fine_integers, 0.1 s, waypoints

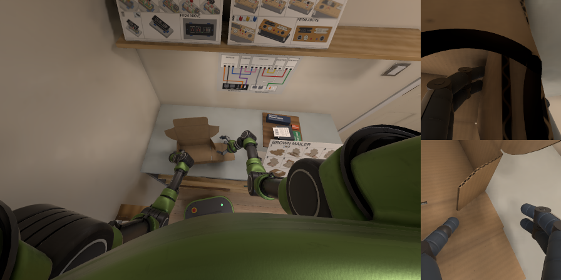R 525 -166 36, 54 55 -63, 83 -44 33, 88, tips 0 -55 145, 12 50 147, -12 50 146. L 521 147 27, 62 0 -79, -1 100 -1, 4, tips 0 5 142, 12 -15 145, -12 -16 146. Base. Camera 93 -12 965, 46 -8 -88, -18 -98 0
52455,-16609,3613,-22084,-15699,-12667,8805,0,-5517,14500,1151,4984,14660,-1152,5011,14636,52092,14668,2748,-165,24739,-63,396,0,540,14150,1151,-1482,14548,-1152,-1649,14611,0,0,0

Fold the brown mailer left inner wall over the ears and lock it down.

52265,-17155,3037,-22191,-15994,-12654,8970,0,-5562,14549,1152,5021,14609,-1152,5006,14594,52074,15081,2530,-303,24879,90,0,0,-653,13511,1152,14,14012,-1151,285,13955,68,223,-13
